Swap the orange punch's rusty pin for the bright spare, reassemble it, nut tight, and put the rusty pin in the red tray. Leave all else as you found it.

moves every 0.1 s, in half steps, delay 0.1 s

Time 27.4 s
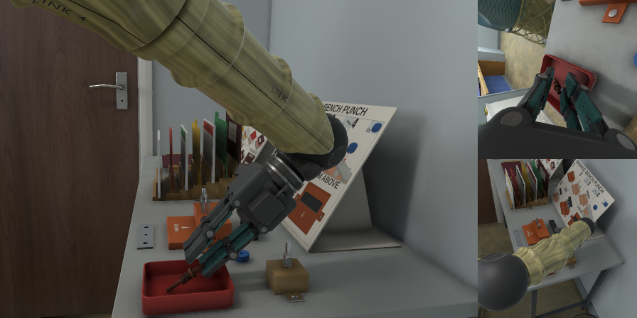C510 R487556374431571485569571515022e451469302

R529470507500500496500
R541462510506500475500
R549458512510500454500
R553458510513500439500e458442461
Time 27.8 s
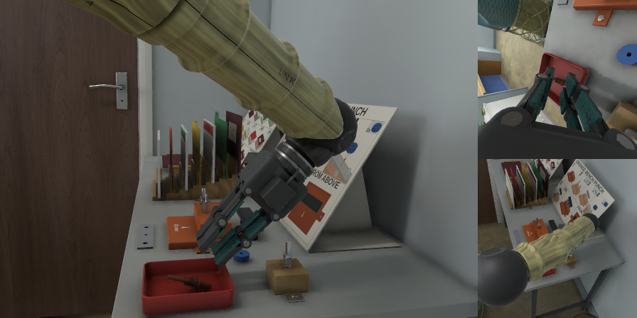C510 R493551375437576486574565516022e450466303

R555468511514500433500e451446450
R566474512515500431500e454454454
R574478514513500435503e465466466
R565490513509500456500
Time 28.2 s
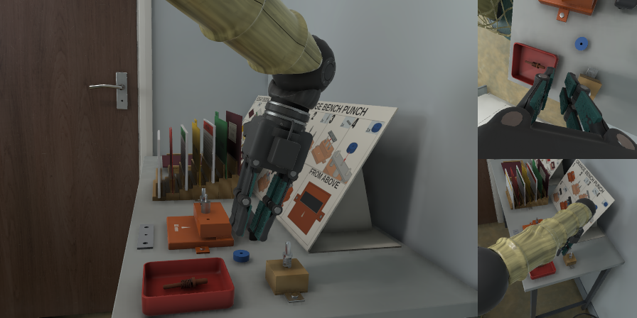C510 R506544378479598495595522520022e441454295

R550500511505500477500
R529504507502500489500
hold
R500498500
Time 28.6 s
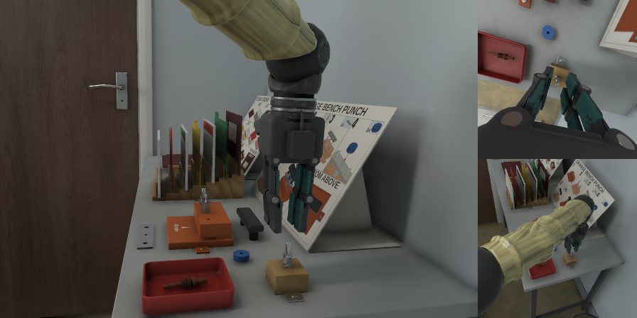C510 R517543380500600499598500521025e440452295

hold
R500504500
R499516502
R501530503
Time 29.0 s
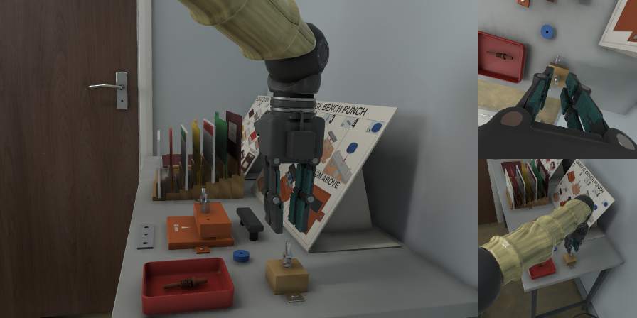C510 R517543380501600500598500521025e440453295

R502538504
R501536503
R498522499e506516494
R498506499e503510492
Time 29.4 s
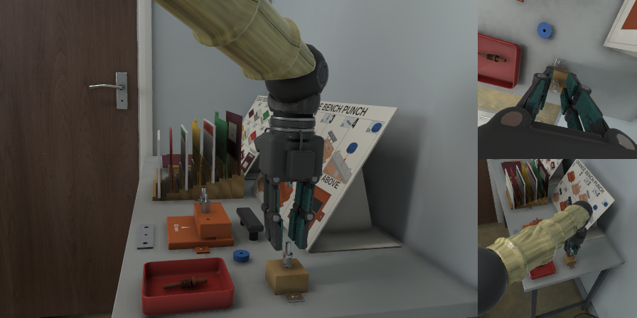C510 R518550380500600499598500521025e442455296

Re500504496
R499498502500498500475
hold
R500500500
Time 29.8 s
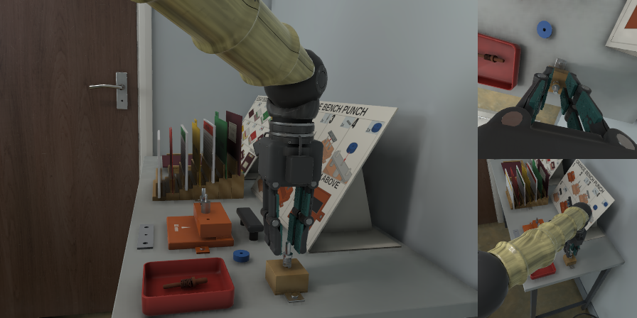C510 R517551380500600500598500522020e442456295

hold
hold
hold
R500480500
R499458502
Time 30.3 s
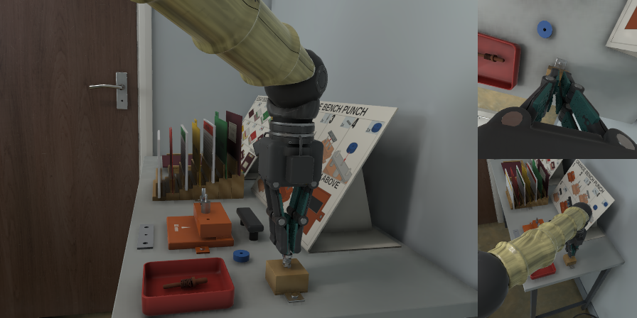C510 R518550380500600500598500522006e442456295

R492438509
R484432521
R466450542
R447476564e495476523
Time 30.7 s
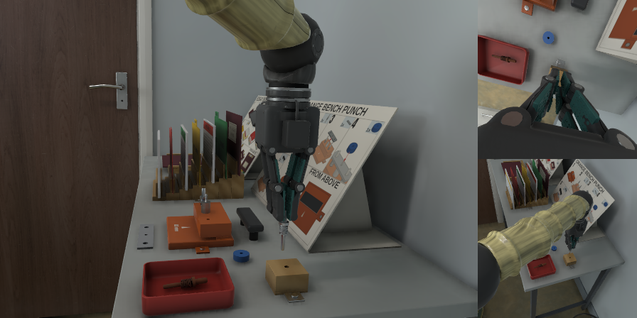C510 R515538383501600500598499522006e439450296

R437494576e501482529
R433498578502502501500
R434498577
R434498577e502480542
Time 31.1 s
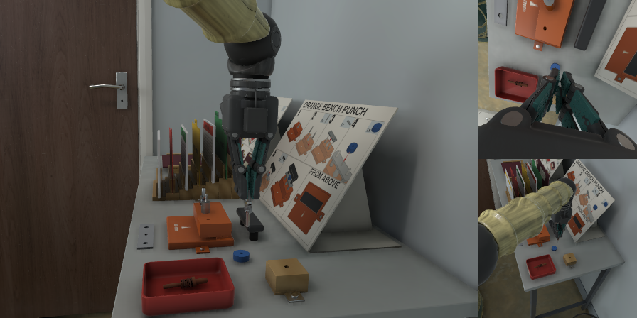C510 R501536400501600500598499521006e438445302

R436500578e502484544
R439502573e502484544
R454510554
R473520530
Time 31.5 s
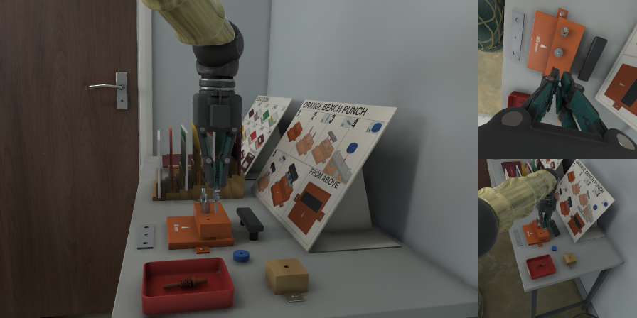C510 R488537416501600500598499521006e439440312

R490518512
hold
hold
hold
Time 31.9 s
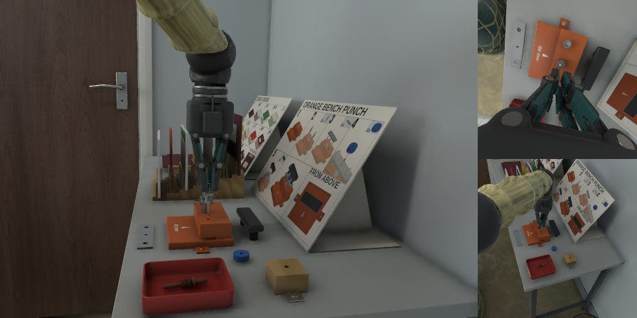C510 R485539418500600500598500521006e440440316

R500500500
R500504500
R500508500497500501500
R500510500
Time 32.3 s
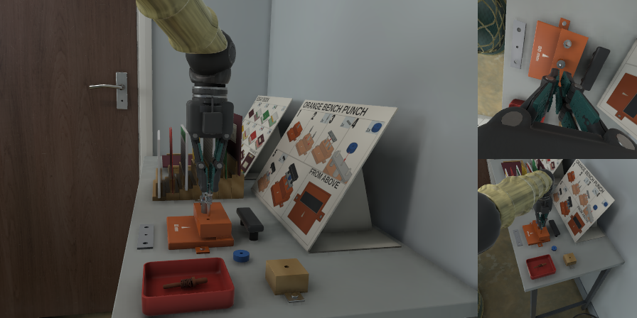C510 R486540418500600499598500521006e440440316

R500510500
R500510500
R499510502
R499510502
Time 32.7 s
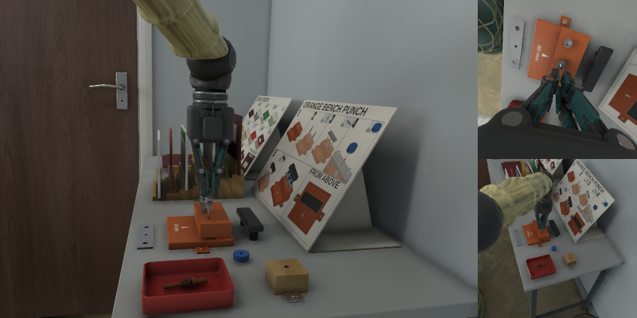C510 R486543418500600499598500521006e440441317

R498510499
R498510499
R500512500
R500512500
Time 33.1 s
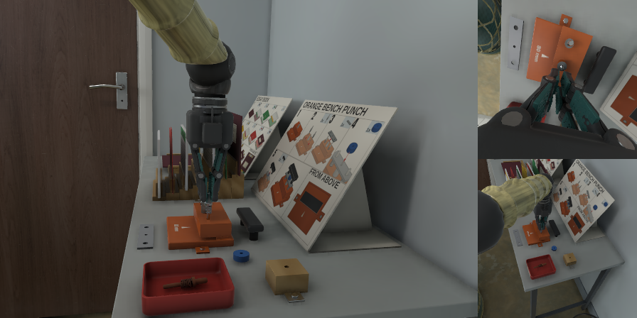C510 R485545418500600499598500521006e441441317

R500510500
R499510502
R499510502500500500515
Re505508496
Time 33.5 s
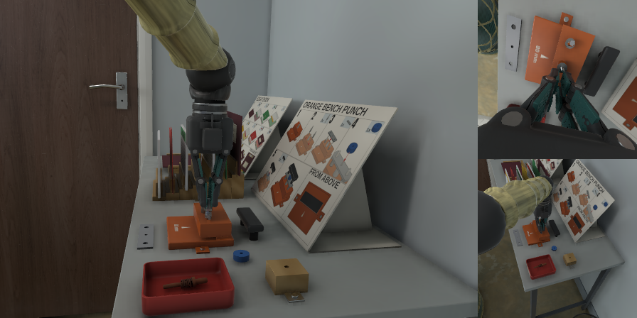C510 R485547418500600499598500521007e441442318

hold
hold
hold
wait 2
R500478500
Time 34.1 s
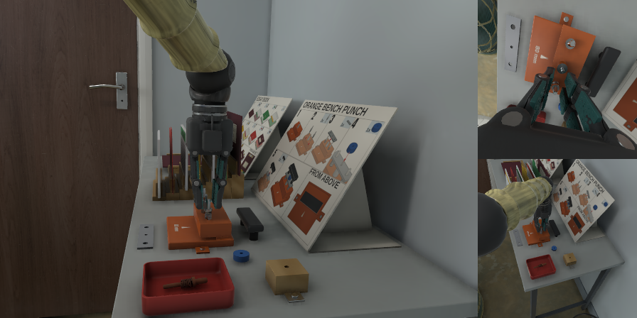C510 R485548418500600499598500521022e442443317

R494458501
R466452502
R433460500500500500522e471468482
R411476502e470468481
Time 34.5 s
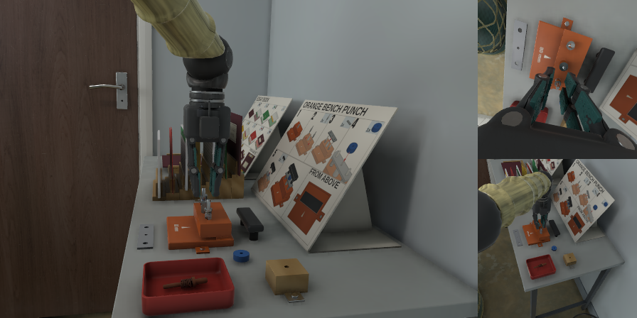C510 R480540418500600499598500521022e437437315

R401496503e473470487
R406526502e485482498
R423548501
R454558501
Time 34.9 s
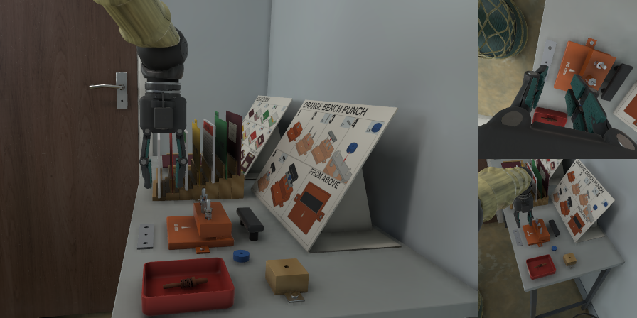C510 R462540419501600499598499521044e433433314

R481550500
R494528501
R500508500
hold
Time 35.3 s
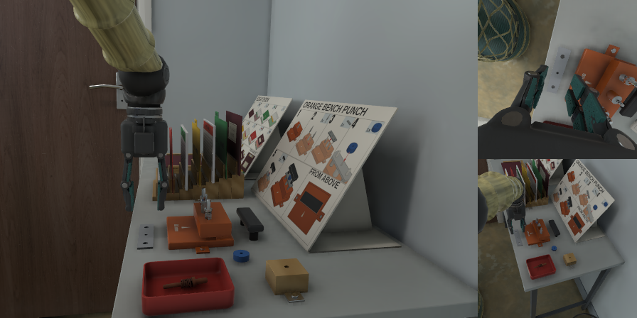C510 R456550419500600499598500521044e435434317

hold
R500518500
R498536499501498498500e515518502
R500546500
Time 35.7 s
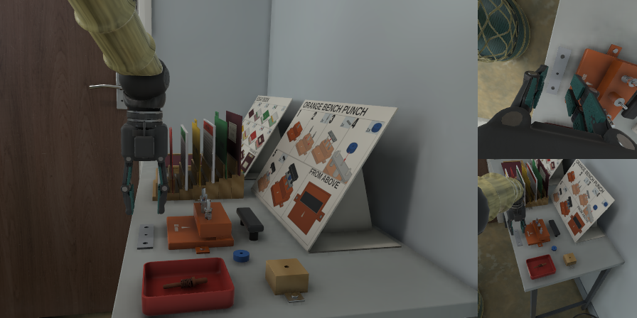C510 R456553419500600499598500521044e435434317

R500550500
R498546499
R498538499
R498522499
